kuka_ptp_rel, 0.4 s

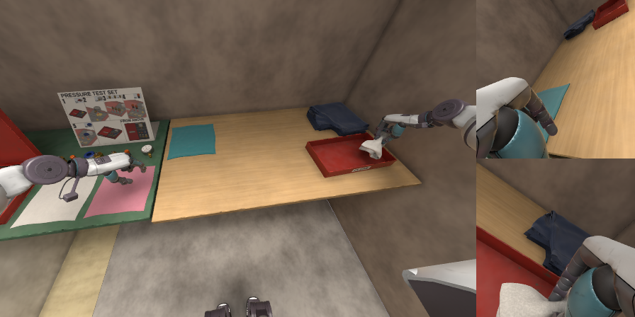R joints 72 81 -72 70 109 -39 -28, 658 -768 150, 2 2 -100, 100 9 2, 3, tips 13 38 152, 25 68 154, 9 56 78. L joints 81 84 -91 114 103 -22 -40, 576 368 141, 20 -10 -97, -62 76 -21, 25, tips 21 -27 153, 22 -90 155, 9 -54 93. Torso joints 529. Base. Camera 153 -9 700, 64 -7 -77, -12 -99 0

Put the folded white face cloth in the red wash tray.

R: PTP_REL {A1 -3.24, A2 -3.16, A3 0.88, A4 -5.62, A5 4.15, A6 1.57, A7 -5.88}
R: GRIP(0.0)
L: PTP_REL {A1 0.01, A2 0.01, A3 -0.01, A4 0.04, A5 -0.08, A6 0.01, A7 0.08}
L: GRIP(25.1)
